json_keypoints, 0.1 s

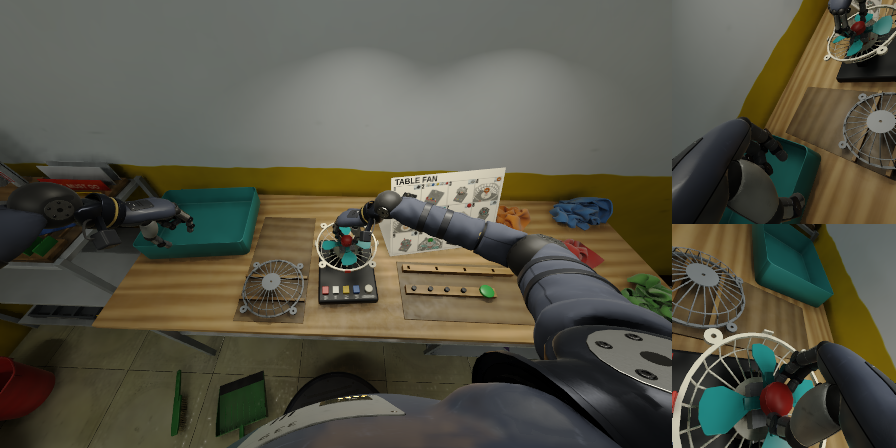R 543 -144 146, -1 -2 -100, 64 77 -2, 29, tips 14 25 124, 23 70 125, 6 68 124, -10 41 57, -21 41 52. L 531 297 304, 6 6 -100, -68 74 0, 26, tips 15 -19 124, 15 -76 125, 6 -44 74, -10 -40 66, -21 -39 60. Camera 125 -17 752, 62 -13 -77, -21 -98 0
{"right": {"points": [543.4, -141.9, 266.3, 526.9, -162.8, 146.7, 558.6, -124.8, 145.9], "thumb": [14.5, 24.7, 123.7], "index": [23.5, 69.9, 124.6], "middle": [5.6, 68.5, 123.9], "ring": [-9.5, 41.4, 56.9], "little": [-21.3, 40.6, 51.5]}, "left": {"points": [523.7, 290.5, 423.9, 515.4, 314.3, 304.3, 546.5, 280.5, 304.3], "thumb": [15.4, -18.7, 124.0], "index": [15.5, -75.5, 125.3], "middle": [5.8, -43.7, 74.1], "ring": [-9.8, -40.4, 66.1], "little": [-21.1, -38.9, 59.8]}}

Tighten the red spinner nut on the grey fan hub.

{"right": {"points": [544.5, -138.7, 266.1, 527.5, -149.2, 146.5, 558.7, -133.5, 145.8], "thumb": [18.7, 52.8, 114.1], "index": [21.6, 55.1, 120.7], "middle": [6.2, 57.0, 119.9], "ring": [-10.5, 42.4, 56.1], "little": [-21.4, 41.6, 50.8]}, "left": {"points": [523.5, 291.5, 423.8, 515.2, 315.2, 304.2, 546.5, 281.3, 304.2], "thumb": [15.3, -18.9, 124.0], "index": [15.4, -75.6, 125.3], "middle": [5.8, -43.8, 74.3], "ring": [-9.9, -40.5, 66.1], "little": [-20.9, -38.8, 59.8]}}
